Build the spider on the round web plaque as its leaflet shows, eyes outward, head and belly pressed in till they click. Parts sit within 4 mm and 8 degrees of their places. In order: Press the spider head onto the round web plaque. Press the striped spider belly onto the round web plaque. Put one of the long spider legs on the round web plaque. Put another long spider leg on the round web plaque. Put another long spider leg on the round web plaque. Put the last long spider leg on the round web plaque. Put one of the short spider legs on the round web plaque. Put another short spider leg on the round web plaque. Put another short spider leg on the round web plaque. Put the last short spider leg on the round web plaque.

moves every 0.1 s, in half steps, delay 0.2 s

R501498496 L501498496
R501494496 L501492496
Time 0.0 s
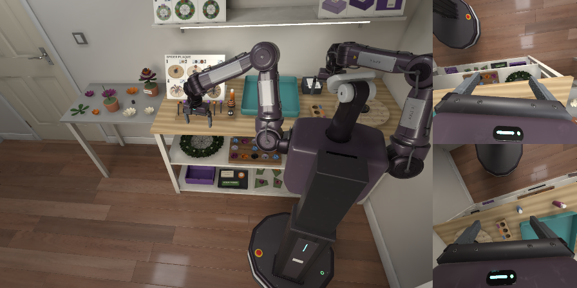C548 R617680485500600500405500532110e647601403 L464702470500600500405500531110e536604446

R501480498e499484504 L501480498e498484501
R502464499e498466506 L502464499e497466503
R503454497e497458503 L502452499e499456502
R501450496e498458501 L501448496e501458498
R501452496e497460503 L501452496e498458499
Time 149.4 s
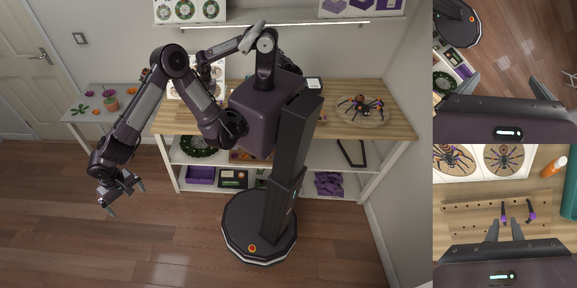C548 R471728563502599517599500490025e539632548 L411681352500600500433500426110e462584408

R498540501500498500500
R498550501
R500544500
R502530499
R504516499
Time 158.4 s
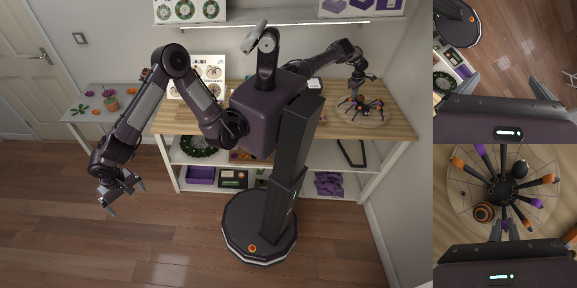C548 R698741555511599488425500434021e636642517 L411681352500600500433500426110e462584408

hold
hold
hold
hold
R501484498
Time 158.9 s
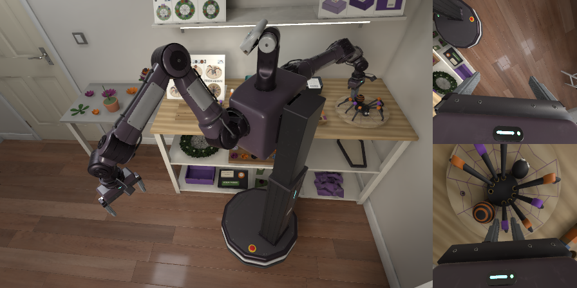C548 R698742555511599487425500434025e636642517 L411681352500600500433500426110e462584408

R501468498
R499454496
R491448496
R454462492499494504500
R411480491496486507500
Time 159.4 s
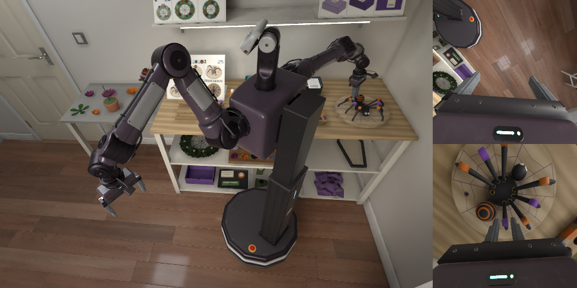C548 R697734555512599487425500434025e637636515 L412681352500600500433500426110e462584408

R385488490494476509500
R373492489491468510500
R369494488491464512500
R371496489490460514500e498478477
R371496487490458514500e499488487
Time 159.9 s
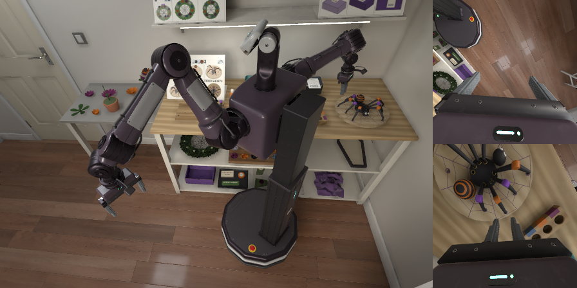C548 R670729553508598484441492420025e637624503 L411681352500600500433500426110e462584408

R369496486490456516500
R371498487492454516500
R371500489491452518500
R371502489491452518500e486492531
R371504489491452518500e484496539
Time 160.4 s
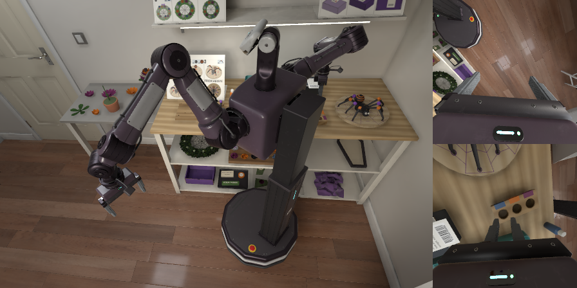C548 R634728550503598478481479404025e636621503 L411681352500600500433500426110e462584408

R371508489491450520500
R373512489492450521500
R374518490494450521500
R376526492494450521500
R377532495494450521500
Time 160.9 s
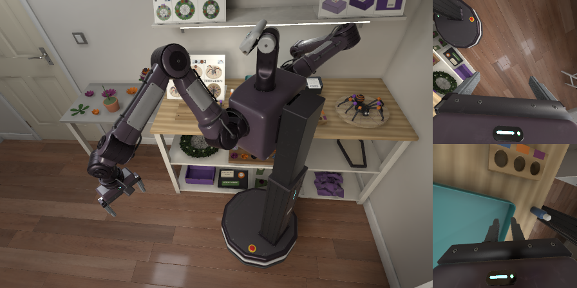C548 R598731547499596471531473409025e632626516 L411681352500600500433500426110e462584408

R378536499495452519500
R377528505497452520500
R383514506497456520500
R418504505498470514500
R456498503500484508500
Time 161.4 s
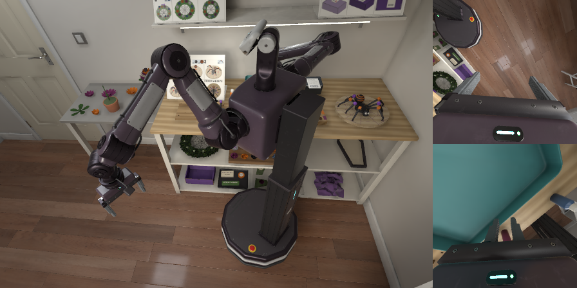C548 R564739547496593465574479436025e622646537 L411681352500600500433500426110e462584408

R475496502500490506500
R477498500499492504500
R475498502499492504500
R472498503499492504500
R473498501499490504500e479516517
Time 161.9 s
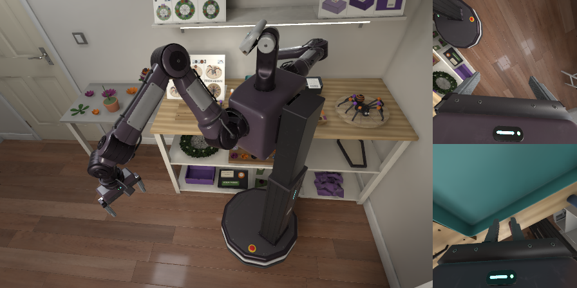C548 R552739548495593463584484448025e616653542 L412681352500600500433500426110e462584408

R475496502499490504500e479508517
R475496502501492504500e479502517
R453492504500484506500e462502527
R423486511499474512500e434500540
R396478518498468514500e407496548
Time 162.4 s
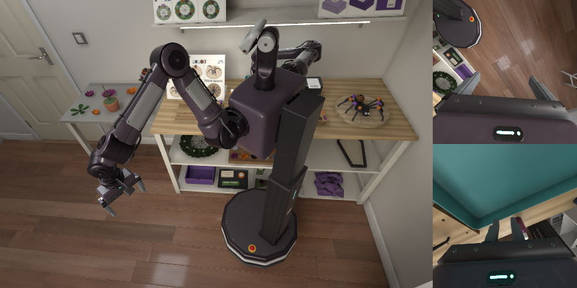C548 R544738549495592462589487456025e610655546 L411681352500600500433500426110e462584408

R384474517498466514500e394486542
R380474516498468514500e384472540
R379472518499474512500e375454527
R381472518500480508500e372448516
R390480517e372452499
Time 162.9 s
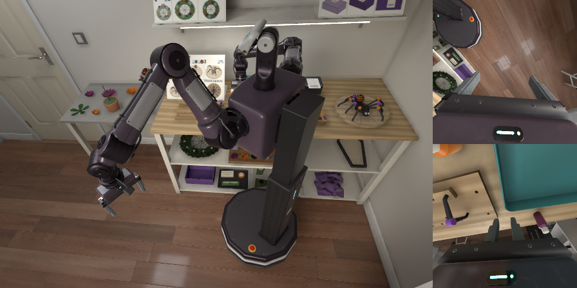C548 R514733554495591458599498484025e580649557 L411681352500600500433500426110e462583408

R409492515502498501500e391468490
R441502511e423486488
R472512505
R494510500
hold
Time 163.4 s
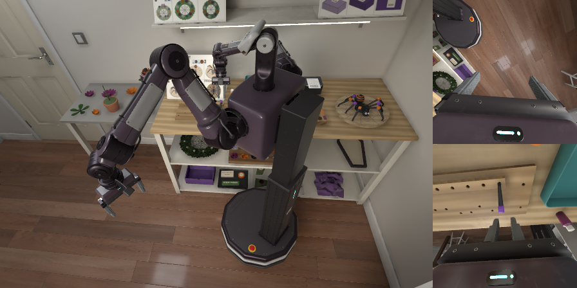C548 R490730559497591458600500491025e556641556 L411681352500600500433500426110e462584408

hold
hold
hold
hold
hold
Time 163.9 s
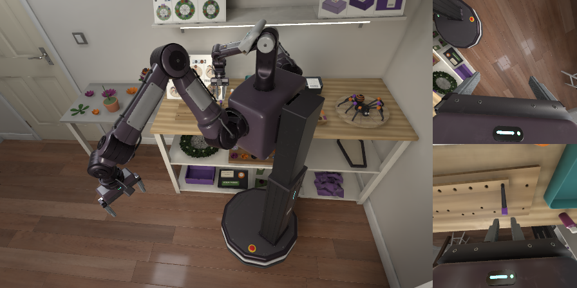C548 R489731559496591458600500491025e556642556 L411681352500600500433500426110e462584408

R504498499
hold
hold
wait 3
R504508501
R504520501
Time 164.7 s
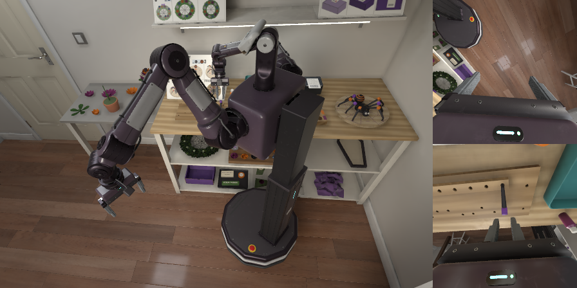C548 R489731559496591458600500491025e556642556 L411681352500600500433500426110e462584408

R504532499
R502538499
R502534499
R502522501
R502510499500500500500
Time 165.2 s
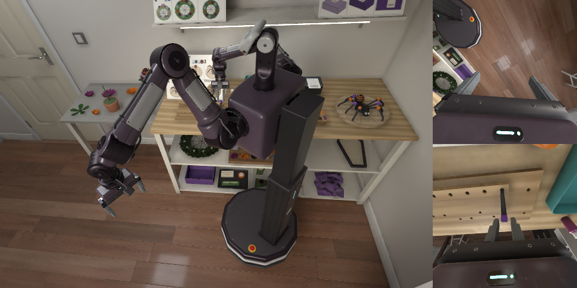C548 R490739559496591458600500491025e555646556 L411681352500600500433500426110e462584408

hold
hold
R502498499500500500475
hold
hold
hold
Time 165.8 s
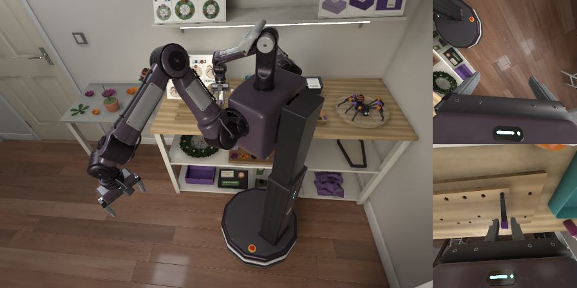C548 R490741559496591458600500491025e554647556 L411681352500600500433500426110e462584408

hold
hold
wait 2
R502484501
R502466501
R502442499
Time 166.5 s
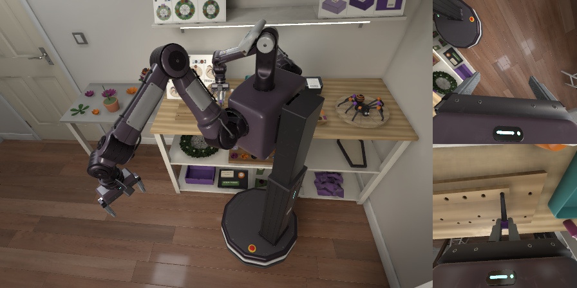C548 R490740559496591458600500491013e554646556 L411681352500600500433500426110e462584408

R507424496e511452497
R537418485499500502500e548448500
R572430471499502504500e598464503
R601466462497502510500
R619500457497502512500
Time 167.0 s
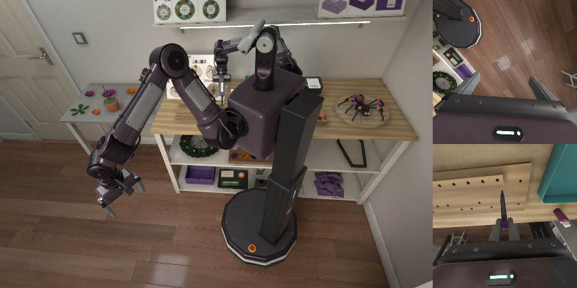C548 R497721556494591458600502490013e568636556 L411682352500600500433500426110e462584408

R621518455497502512500
R621522457497502512500
R622518462497502512500
R619516465497502510500
R595510475499506504500
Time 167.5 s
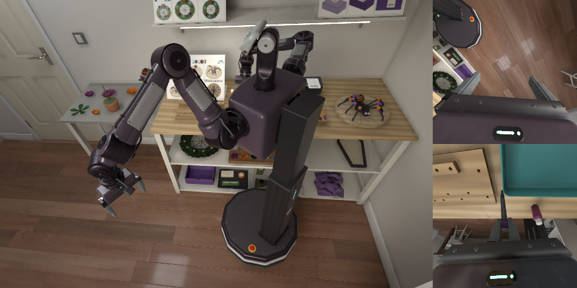C548 R530724545482588457598514488013e609647547 L411681352500600500433500426110e462584408

R571504488498510499500e556522451
R560502493499510496500e542498459 Le496496501
R560504493499510496500e540490459
R580504494499526489500e551482441
R609500496497548481500e557464418
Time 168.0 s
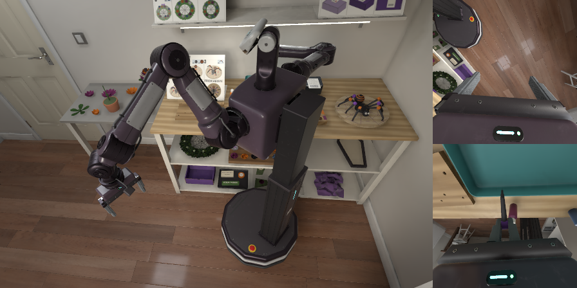C548 R551726541478588458597514479013e627653531 L411681352500600500433500426110e462584408

R628496501496562474500e553446408
R632494508496570470500e539426413
R630490516496576468500e517414426
R626486525496578468500e504412439
R622484530498582468500e489414454
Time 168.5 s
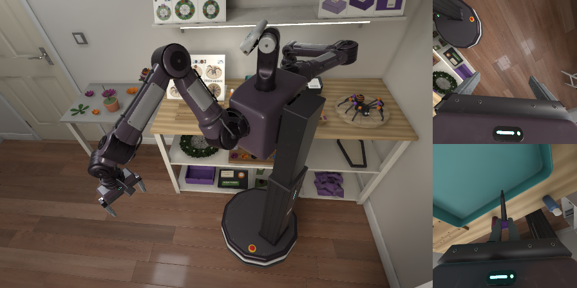C548 R585725543478592468569492428013e640636508 L412681352500600500433500426110e462584408

R619482535500582469500e487432463
R617478535499582471500e487450472
R613478536501584471500e493470478
R611480535505584474500
R609484533506584477500
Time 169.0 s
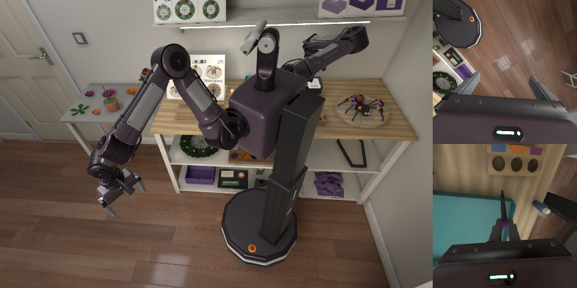C548 R617720553485597482492481402013e637620498 L411681352500600500433500426110e462584408

R610484529508584477500
R609486525508584479500
R612488521511584482500
R613492517515582483500
R617494512517582484500
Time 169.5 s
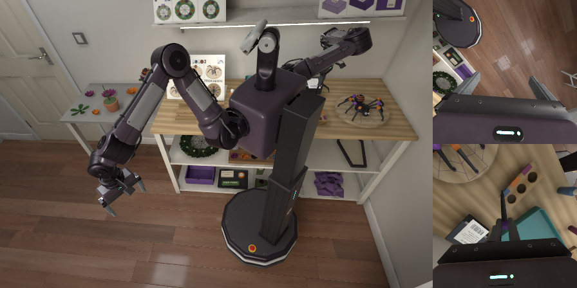C548 R648716561496600497421495439013e638621494 L411681352500600500433500426110e462584408

R618498508518582486500
R619502502521582489500
R623508497525580490500
R625514489527578491500
R627520480529578493500
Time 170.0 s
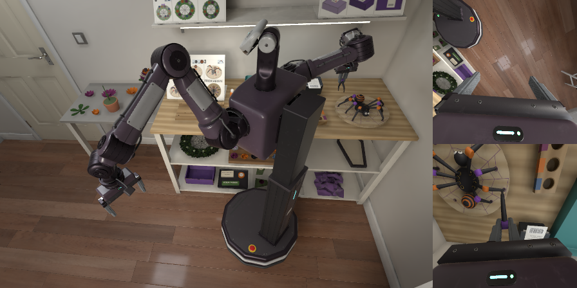C548 R681717563512598513401510514013e642629489 L411681352500600500433500426110e462584408

R627524473531574494500
R627526472533566494500
R619532473526550495500
R602542475518532494500
R568544485509516496500
